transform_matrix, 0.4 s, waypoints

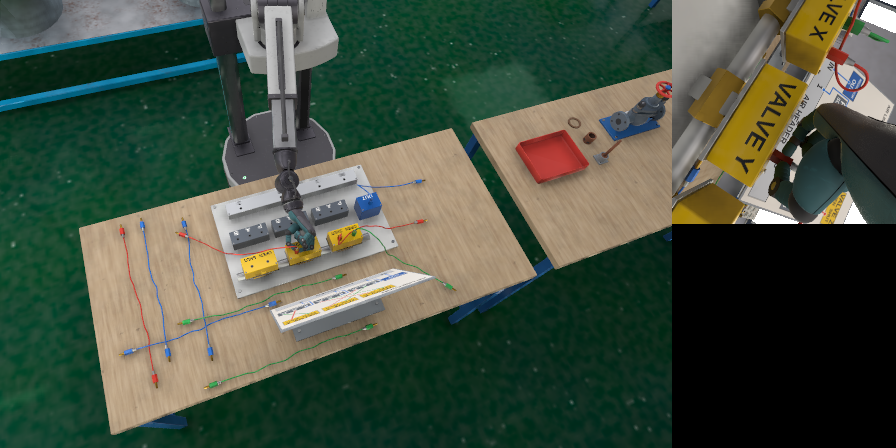R 838 -191 940, 71 -62 -34, 63 77 -10, 0, tips 17 36 105, 19 58 105, 7 32 70, -8 29 64, -17 30 57. Base. Camera 1344 -370 2276, -38 23 -90, 35 93 9
matrix: -0.322 0.629 0.707 0.838 0.141 0.771 -0.621 -0.191 -0.936 -0.100 -0.337 0.940; gripper: 0.000; thumb: 0.017 0.036 0.105; index: 0.019 0.058 0.105; middle: 0.007 0.032 0.070; ring: -0.008 0.029 0.064; little: -0.017 0.030 0.057
base: 0.000 0.000 0.000

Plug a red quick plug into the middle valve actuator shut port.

matrix: -0.322 0.629 0.708 0.839 0.139 0.771 -0.622 -0.191 -0.936 -0.102 -0.336 0.944; thumb: 0.021 0.055 0.090; index: 0.023 0.040 0.091; ring: -0.009 0.029 0.063; little: -0.016 0.031 0.057
